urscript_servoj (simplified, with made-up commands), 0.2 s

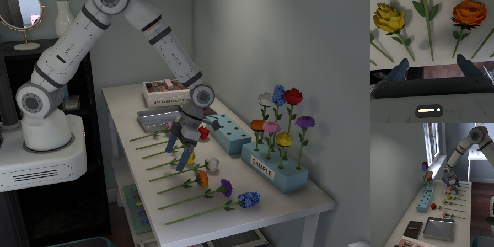R joints 21 36 110 -11 57 -15, 442 -187 73, -41 -2 -91, 5 -100 1, 110. Torso joints 466. Camera 207 -1132 660, 25 87 -43, 96 -28 -1
servoj([0.3666, 0.6216, 1.9124, -0.2007, 1.0031, -0.2696])
rq_move(0)
set_torso([0.466])

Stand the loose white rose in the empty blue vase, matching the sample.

servoj([0.3673, 0.6309, 1.9191, -0.2031, 0.9876, -0.2665])
rq_move(93)
